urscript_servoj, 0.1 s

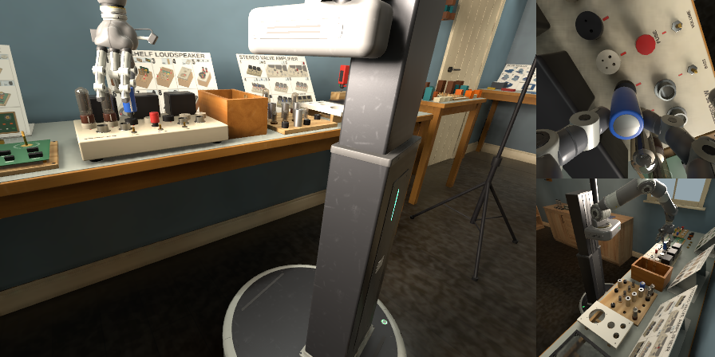R joints 13 55 54 103 -74 62 -84, 559 239 980, 2 -1 -100, -70 71 -2, 28, tips 0 -27 175, 30 95 176, 0 25 177, -30 95 176. Torso joints 886. Base. Camera -289 625 1086, 57 -71 -41, -77 -64 4
servoj([0.2341, 0.9628, 0.9417, 1.7948, -1.2997, 1.0860, -1.4699])
rq_move(208)
set_thumb([0.000, -0.027, 0.175])
set_index([0.030, 0.095, 0.176])
set_middle([0.000, 0.025, 0.177])
set_ring([-0.030, 0.095, 0.176])
set_torso([0.886])
set_base([0.000, 0.000, 0.0000])

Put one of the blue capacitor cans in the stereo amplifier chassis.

servoj([0.2528, 0.9798, 0.9517, 1.7838, -1.2831, 1.0844, -1.4993])
rq_move(233)
set_thumb([0.000, -0.004, 0.166])
set_middle([0.000, -0.011, 0.162])
set_base([0.000, 0.000, 0.0001])
